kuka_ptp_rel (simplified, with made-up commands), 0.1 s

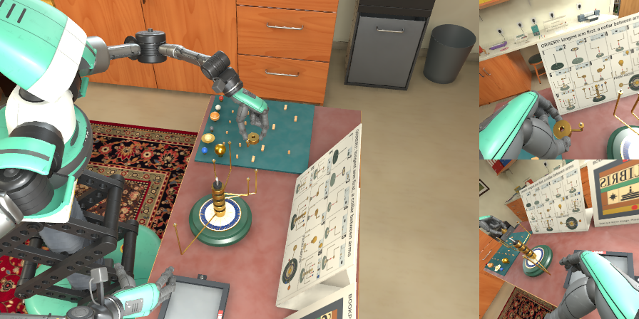R joints 107 134 -107 128 -45 59 -172, 296 -336 924, -8 88 -48, 96 -5 -27, 96, tips 15 -12 123, 21 106 124, 4 106 125, -13 107 122, -28 104 102. L joints 75 41 -58 105 59 -69 56, 577 51 938, -4 -37 -93, -99 14 -1, 16, tips 15 -25 124, 15 -66 125, 7 -45 63, -10 -43 56, -22 -42 51. Torso joints 189. Base. Camera 493 -870 1869, 3 67 -74, 100 -7 -2

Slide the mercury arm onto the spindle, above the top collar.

L: PTP_REL {A1 0.81, A2 -1.50, A3 0.19, A4 -0.82, A5 2.42, A6 -0.27, A7 -3.49}
L: GRIP(0.7)
